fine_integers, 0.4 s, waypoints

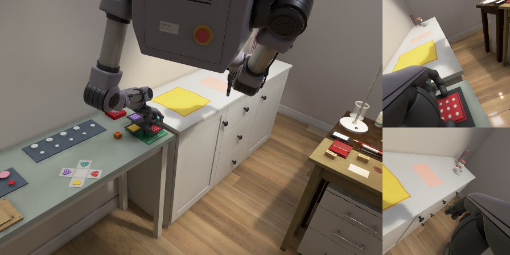R 623 -14 195, 0 0 -100, 100 0 0, 96, tips 15 -12 123, 26 105 124, 5 106 125, -16 106 122, -40 102 103. L 315 260 48, -6 -20 -98, -98 18 2, 26, tips 16 -17 108, 23 -75 109, 5 -43 73, -11 -40 65, -27 -38 59. Base. Camera -777 -267 872, 80 25 -55, 36 -93 10
62272,-1358,19534,22215,22213,0,9600,1502,-1203,12307,2592,10541,12444,500,10632,12533,-1610,10617,12175,-3972,10201,10319,31451,25995,4766,19022,-22716,1735,2649,1563,-1739,10816,2345,-7474,10943,500,-4302,7317,-1132,-4013,6545,-2704,-3755,5884,0,0,0

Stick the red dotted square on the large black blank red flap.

62264,-1355,19533,22215,22214,0,9600,1499,-1201,12307,2592,10539,12445,500,10631,12533,-1610,10615,12175,-3972,10200,10320,29601,27463,5746,18125,-22099,-281,2858,1567,-1622,10839,2339,-7696,10985,500,-4304,7420,-1134,-4013,6640,-2706,-3755,5969,10,0,3
